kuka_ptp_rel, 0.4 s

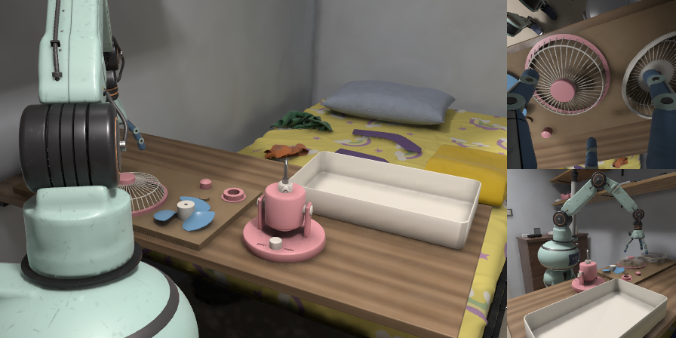R joints -15 38 93 -3 41 -3, 515 147 116, 2 1 -100, 94 35 2, 142, tips 0 -87 143, 75 44 144, -75 43 144. Torso joints 291. Base. Camera -675 -297 628, 91 7 -41, 8 -100 0

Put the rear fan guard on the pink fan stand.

PTP_REL {A1 -5.28, A2 11.82, A3 -21.62, A4 -0.72, A5 10.81, A6 -1.12}
SET_thumb({thumb_x 0.0, thumb_y -8.8, thumb_z -7.9})
SET_index({index_x 9.3, index_y 4.2, index_z -6.8})
SET_middle({middle_x -9.2, middle_y 4.2, middle_z -6.8})
